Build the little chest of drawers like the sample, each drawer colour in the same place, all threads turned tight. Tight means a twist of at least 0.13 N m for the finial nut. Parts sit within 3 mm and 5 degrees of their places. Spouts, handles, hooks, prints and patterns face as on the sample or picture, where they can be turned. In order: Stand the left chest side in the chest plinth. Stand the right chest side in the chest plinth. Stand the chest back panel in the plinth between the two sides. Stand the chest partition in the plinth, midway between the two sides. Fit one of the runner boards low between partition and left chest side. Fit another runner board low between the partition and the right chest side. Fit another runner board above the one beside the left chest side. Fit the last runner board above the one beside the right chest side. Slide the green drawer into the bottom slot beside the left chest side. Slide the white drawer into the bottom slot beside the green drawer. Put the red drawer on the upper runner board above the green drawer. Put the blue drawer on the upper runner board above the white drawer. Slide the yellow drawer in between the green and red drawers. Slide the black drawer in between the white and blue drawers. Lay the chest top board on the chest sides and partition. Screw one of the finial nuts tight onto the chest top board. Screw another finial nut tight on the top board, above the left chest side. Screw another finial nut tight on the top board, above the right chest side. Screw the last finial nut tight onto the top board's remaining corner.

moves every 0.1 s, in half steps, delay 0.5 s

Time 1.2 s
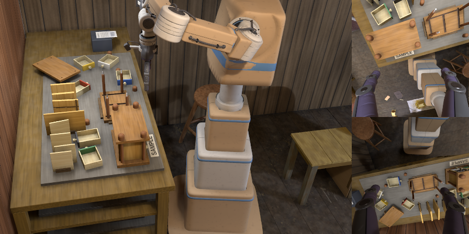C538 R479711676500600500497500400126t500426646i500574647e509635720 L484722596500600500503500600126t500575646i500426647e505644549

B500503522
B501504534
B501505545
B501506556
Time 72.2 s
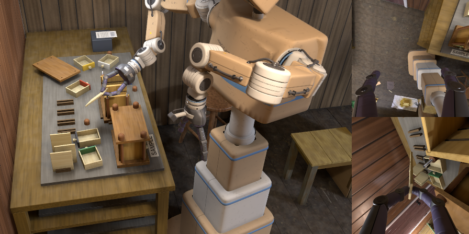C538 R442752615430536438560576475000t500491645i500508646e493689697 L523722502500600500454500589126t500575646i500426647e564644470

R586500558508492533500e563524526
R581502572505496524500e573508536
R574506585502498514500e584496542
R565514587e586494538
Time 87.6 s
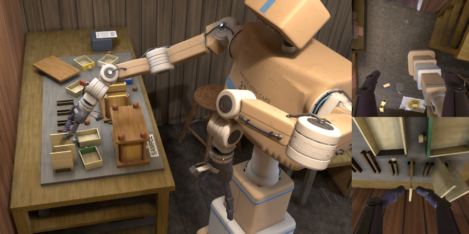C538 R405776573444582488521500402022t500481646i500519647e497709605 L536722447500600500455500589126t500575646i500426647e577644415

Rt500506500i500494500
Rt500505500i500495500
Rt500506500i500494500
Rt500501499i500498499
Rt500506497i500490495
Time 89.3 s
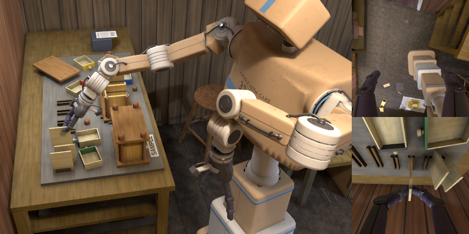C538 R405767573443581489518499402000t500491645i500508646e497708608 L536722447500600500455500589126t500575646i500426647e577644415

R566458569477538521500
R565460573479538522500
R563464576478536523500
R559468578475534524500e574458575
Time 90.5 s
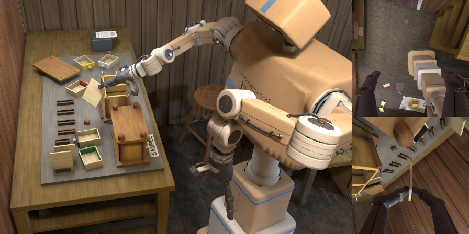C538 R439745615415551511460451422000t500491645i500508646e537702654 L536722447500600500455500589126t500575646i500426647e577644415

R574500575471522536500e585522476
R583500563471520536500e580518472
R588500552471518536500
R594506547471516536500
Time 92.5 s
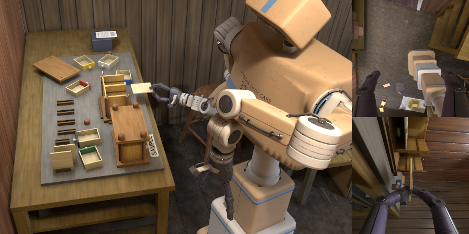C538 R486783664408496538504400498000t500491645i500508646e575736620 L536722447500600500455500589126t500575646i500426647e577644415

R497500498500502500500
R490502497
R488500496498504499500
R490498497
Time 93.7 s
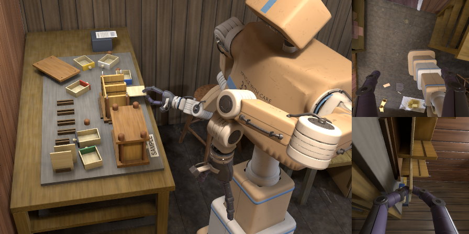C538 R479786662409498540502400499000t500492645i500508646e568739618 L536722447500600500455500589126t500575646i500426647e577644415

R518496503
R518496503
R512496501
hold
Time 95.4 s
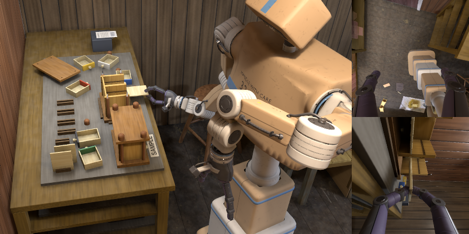C538 R481786663408497540502400498000t500492645i500508646e569738618 L536722447500600500455500589126t500575646i500426647e577644415

R494496498
R492496497
R494496498
R497496498
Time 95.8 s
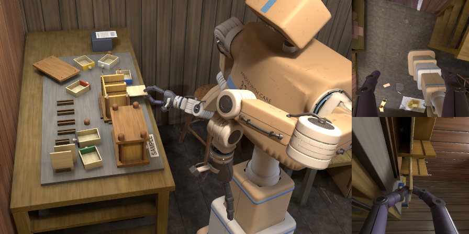C538 R480786663408496539504400498000t500492645i500508646e567739617 L536722447500600500455500589126t500575646i500426647e577644415

hold
hold
hold
R488498496498500499500t500511495i500483492
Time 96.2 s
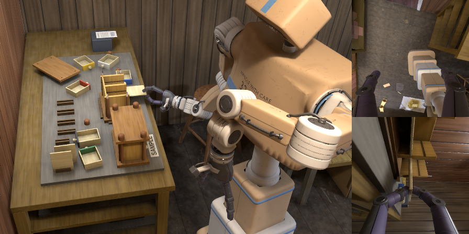C538 R479786663408496539504400498000t500492645i500508646e567739617 L536722447500600500455500589126t500575646i500426647e577644415

R472498494t500509496i500486494
R462496492t500507497i500489495
R458498489498500499500t500506498i500490496
R461498489498500496500i500491496
R461498489498500496500t500505498i500492497
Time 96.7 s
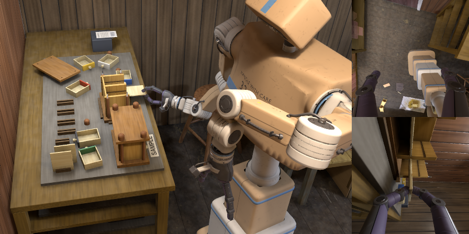C538 R478786663408496539504400498000t500492645i500508646e566739617 L536722447500600500455500589126t500575646i500426647e577644415

R464496491498500493500t500505498
R470496493494500491500i500493497
R476494495494500488500t500504498
R481494496495500486500e501486528
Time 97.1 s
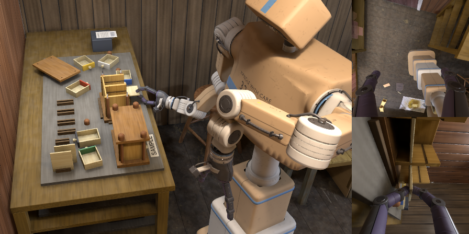C538 R470786661408497539503400499001t500491646i500508646e562740617 L536722447500600500455500589126t500575646i500426647e577644415

R484496495495500486500e500486527
R486496495496500489500i500494498
R488496496494500491500
R491496496496500492500
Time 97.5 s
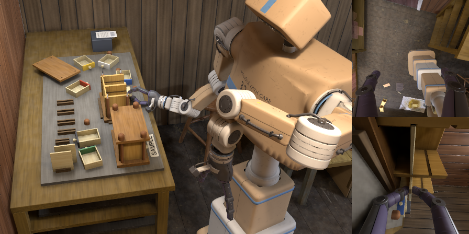C538 R462786659408503539497400502001t500491646i500509647e559739619 L536722447500600500455500589126t500575646i500426647e577644415

hold
R500498500
hold
hold
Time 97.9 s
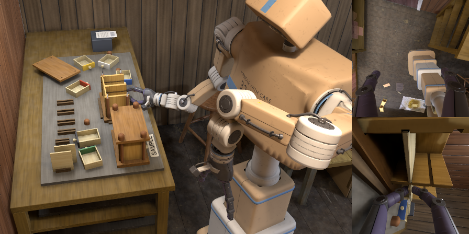C538 R458786658409513539488401505002t500491646i500509646e560736624 L536722447500600500455500589126t500575646i500426647e577644415

Rt500503499i500495498
Rt500501500i500498500
Rt500499500i500501500
Rt500497500i500503500
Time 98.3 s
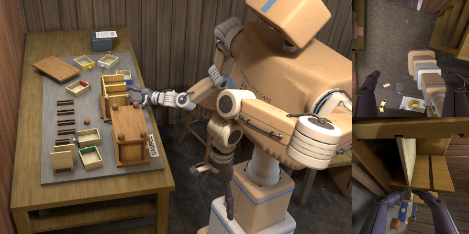C538 R456786658409517539485401507002t500491646i500509647e560735626 L536722447500600500455500589126t500575646i500426647e577644415

Rt500495500i500505500
Rt500494500i500506500
hold
Ri500502500
hold
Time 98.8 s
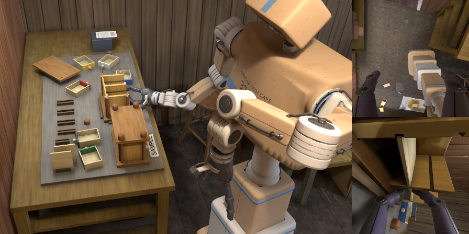C538 R456786658409517539485401507004t500490646i500511647e560735626 L536722447500600500455500589126t500575646i500426647e577644415

hold
R504496501t500499500
R513496502498500496500
R525492503497500490500
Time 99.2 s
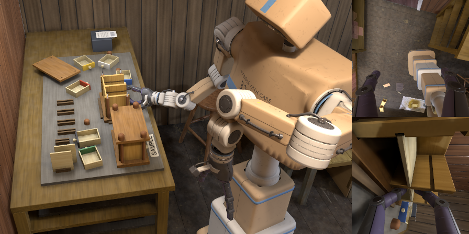C538 R456786658409517539484401507015t500484646i500516647e560735626 L536722447500600500455500589126t500575646i500426647e577644415

R535484506495500486500
R540478507493500485500
R538472506494498488500
R531468505498498493500
R522450504500500497500
R513432502
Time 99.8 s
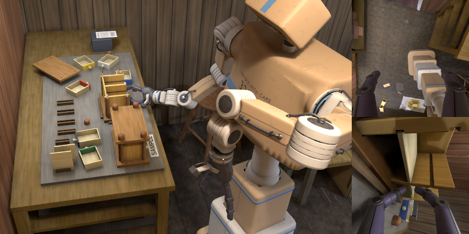C538 R459786658410521539481402508017t500483646i500516647e563734629 L536722447500600500455500589126t500575646i500426647e577644415

R507416500e522458538
R502412494503498500500e514456538
R491418478508494493500e502460534
R481432461514490488500e487470528
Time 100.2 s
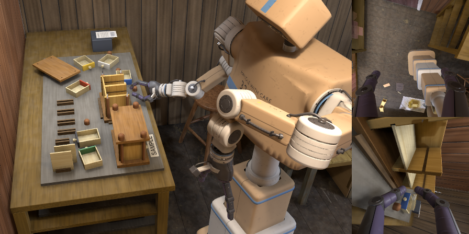C538 R466781660412531537472405512017t500483646i500516647e573727637 L536722447500600500455500589126t500575646i500426647e577644415

R469446437521482481500
R460458423528476476500
R456470415533474472500
R457482414531472471500
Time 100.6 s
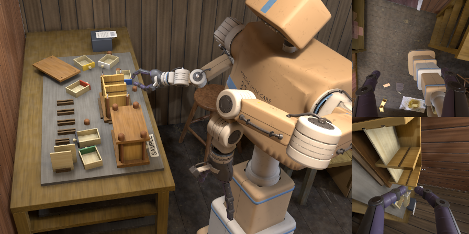C538 R468765660413531537471405511017t500483646i500516647e578717644 L536722447500600500455500589126t500575646i500426647e577644415

R456486411530470473500e413492513
R456492411530468473500e406488510
R455496410532466474500e404488502
R455500410531464475500
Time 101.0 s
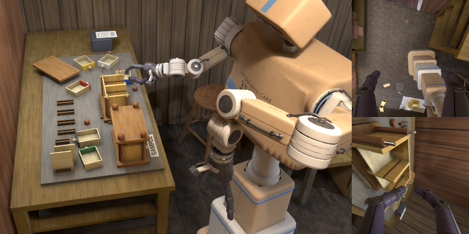C538 R461753647413539531457410493017t500483646i500516647e572712650 L536722447500600500455500589126t500575646i500426647e577644415

R458504409529462477500
R458510412528462476500
R458514412527460477500
R458516409525458479500
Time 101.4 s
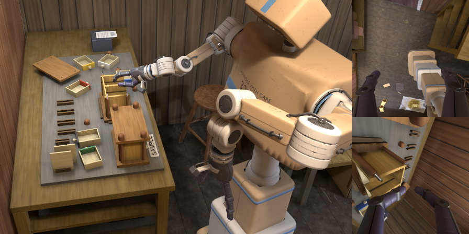C538 R451751628417550523445426462017t500483646i500516647e554712652 L536722447500600500455500589126t500575646i500426647e577644415

R459516410524458481500
R458518412524458481500
R456520411524454481500
R457522414522454484500
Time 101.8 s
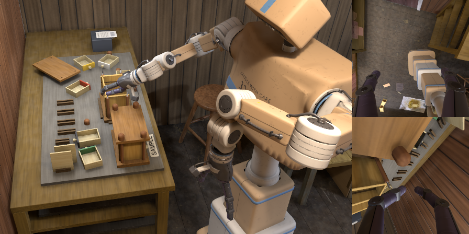C538 R440753609421560515448449432017t500483646i500516647e536715646 L536722447500600500455500589126t500575646i500426647e577644415

R458522415522454487500
R457524416522454487500
R459524420521456488500
R465522427516458492500
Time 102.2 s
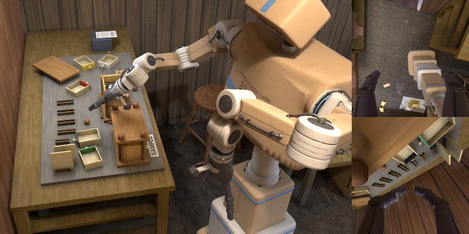C538 R430757589428570505466471410017t500483646i500516647e521722630 L536722447500600500455500589126t500575646i500426647e577644415

R473516445511468496500
R483508465507480498500
R495502484504490498500
hold
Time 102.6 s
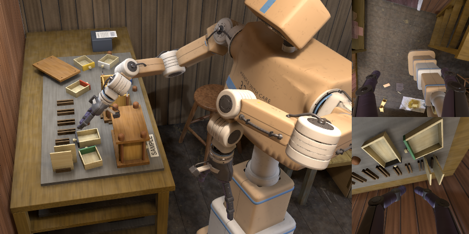C538 R420764570437578494497491400017t500483646i500516647e506718615 L536722447500600500455500589126t500575646i500426647e577644415

hold
hold
hold
R502506497
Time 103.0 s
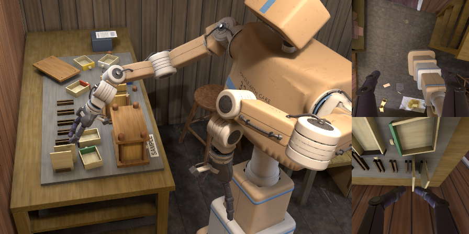C538 R413768558443582488521500402017t500483646i500516647e499713604 L536722447500600500455500589126t500575646i500426647e577644415

R504516495498498499500
R501520496
R500522497
R500518497
R501514498
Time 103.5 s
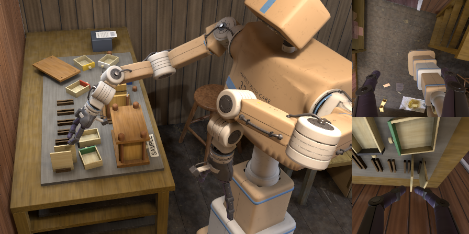C538 R413768557444582487523501403017t500483646i500516647e498712603 L536722447500600500455500589126t500575646i500426647e577644415

R502508501
hold
hold
hold
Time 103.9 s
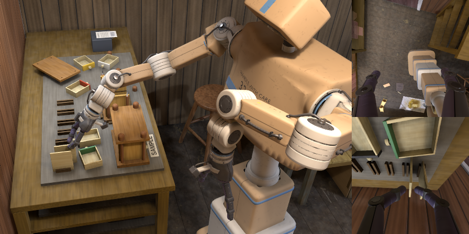C538 R413774556445582486524500403017t500483646i500516647e498713601 L536722447500600500455500589126t500575646i500426647e577644415

hold
R506496499
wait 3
Rt500505500i500494500
hold
Rt500505500i500494500
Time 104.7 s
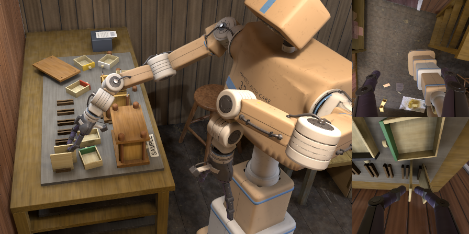C538 R412776556445582486524500403017t500483646i500516647e498713600 L536722447500600500455500589126t500575646i500426647e577644415

Rt500505500i500494499
Rt500505500i500494499
Rt500505500i500494500
Rt500503498i500494497
R504496501t500508495i500486492
Rt500514492i500478487
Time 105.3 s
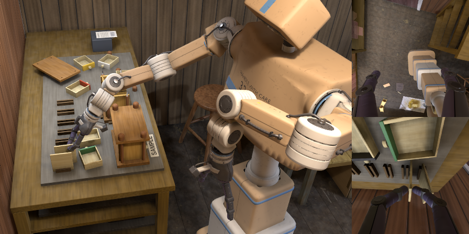C538 R412776556445582486524500403007t500488646i500511647e498713600 L536722447500600500455500589126t500575646i500426647e577644415

Rt500515492
R503486500t500514493
R504468501
R504446501
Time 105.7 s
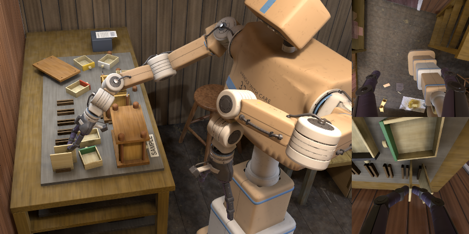C538 R412776556445582486524500403002t500490647i500508647e498713600 L536722447500600500455500589126t500575646i500426647e577644415

R505426504
R511416513
R519422531
R530436557500500500500
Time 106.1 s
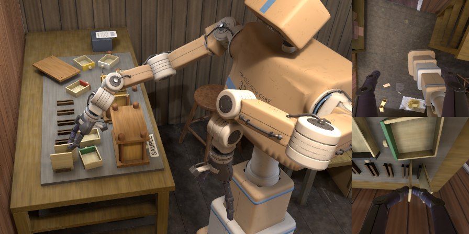C538 R412774556445582486524500403000t500491645i500507646e498713601 L536722447500600500455500589126t500575646i500426647e577644415

R541454582
R551474600500502500500
R555488610499506502500
R553496606495514504500e552492601
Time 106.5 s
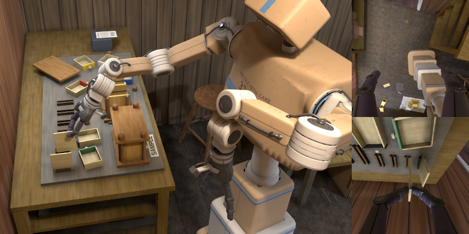C538 R414759558444582486524500403000t500491645i500507646e497710604 L536722447500600500455500589126t500575646i500426647e577644415

R554500602490526507500
R551500590482538514500
R544498572476548522500
R538498560473554527500
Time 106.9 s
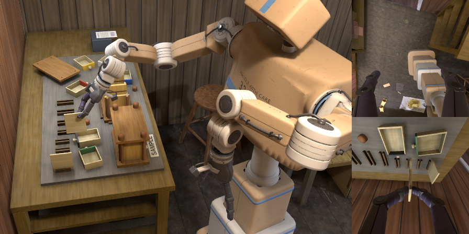C538 R422751577443581487523500403000t500491645i500507646e501710617 L536722447500600500455500589126t500575646i500426647e577644415

R535500551467556531500e605540530
R535500541463552533500e615560503
R536498539465548534500e615572475
R538498540465546534500e606578447
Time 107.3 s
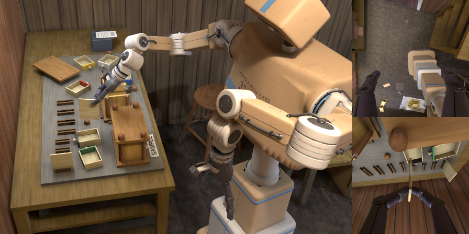C538 R432751598434575493500490400000t500491645i500507646e516709638 L536722447500600500455500589126t500575646i500426647e577644415

R545502540462546539500e599574429
R549502538458544544500e591560423
R554504538454544548500e587548422
R557504534453540550500e579534427
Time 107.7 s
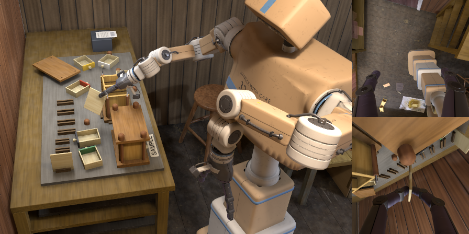C538 R439752608419558505468462413000t500491645i500507646e539717645 L536722447500600500455500589126t500575646i500426647e577644415

R559504534455534551500
R562504533456526550500
R568504535457520548500
R578502543461516546500
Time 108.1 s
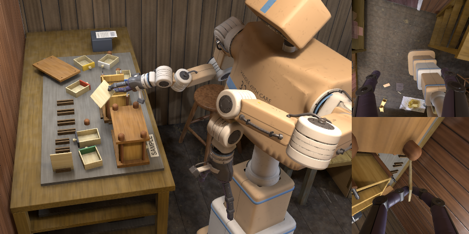C538 R448751617409537518460429443000t500491645i500507646e561731634 L536722447500600500455500589126t500575646i500426647e577644415

R586500548473510533500
R593500556482506521500
R593508556492504511500
R591520555498502506500
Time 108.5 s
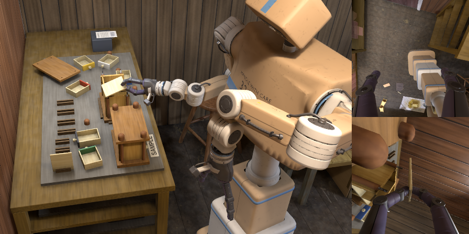C538 R461751626406511532482404480000t500491645i500507646e577735622 L536722447500600500455500589126t500575646i500426647e577644415

R566536541
R544552528
R521570513
R505580504
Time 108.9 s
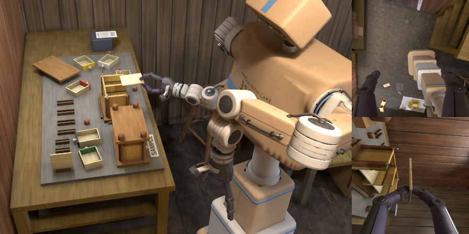C538 R480752637407498537502400499000t500491645i500507646e592730619 L536722447500600500455500589126t500575646i500426647e577644415

R491564498
R484542495
R476524495
R472514494
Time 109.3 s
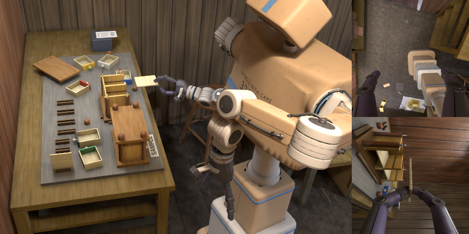C538 R493762645407496537504400499000t500491645i500507646e599725618 L536722447500600500455500589126t500575646i500426647e577644415

R481506496
R494500498
hold
hold
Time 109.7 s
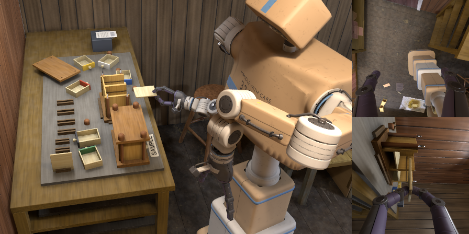C538 R490774644407496538504400498000t500491645i500507646e591732613 L536722447500600500455500589126t500575646i500426647e577644415

hold
hold
R500500500
hold
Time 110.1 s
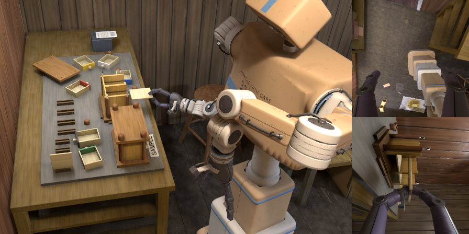C538 R486776643408496538504400499000t500491645i500507646e587734612 L536722447500600500455500589126t500575646i500426647e577644415

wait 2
R497498498
R491498496
R488498496499502502500
R490498497
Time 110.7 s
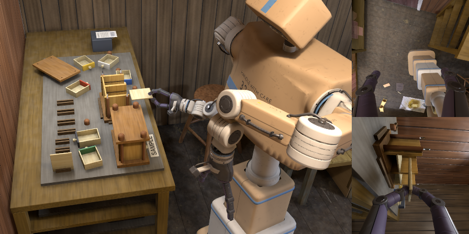C538 R486776643407496538503400499000t500491645i500507646e587735612 L536722447500600500455500589126t500575646i500426647e577644415

R492498497
R494498498
R497498498
hold
